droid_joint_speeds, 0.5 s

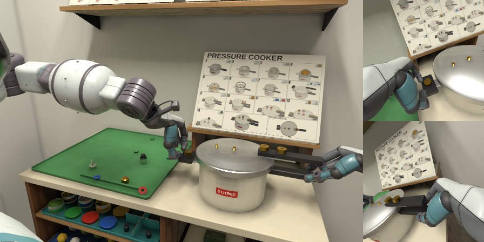R joints 98 61 -54 82 126 -59 9, 827 -322 109, -21 79 -57, 97 26 0, 11, tips 24 36 154, 23 79 154, 9 55 78. L joints 140 42 -100 123 57 -77 107, 725 38 104, 11 -25 -96, -96 -27 -4, 12, tips 23 -36 133, 26 -82 135, 9 -54 93. Torso joints 287. Base. Camera 137 -352 455, 79 52 -32, 56 -83 1

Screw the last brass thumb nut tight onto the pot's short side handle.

[0.01, 0.00, 0.00, 0.01, -0.01, 0.00, 0.01, 1.00, -0.005, 0.001, -0.003, 0.000, 0.000, 0.000, 0.000, 0.000, 0.000, -0.02, -0.20, 0.02, -0.12, 0.01, -0.31, 0.38, 0.89, 0.003, 0.003, 0.001, 0.000, 0.000, 0.000, 0.000, 0.000, 0.000, -0.001, 0.000, 0.000, 0.000]
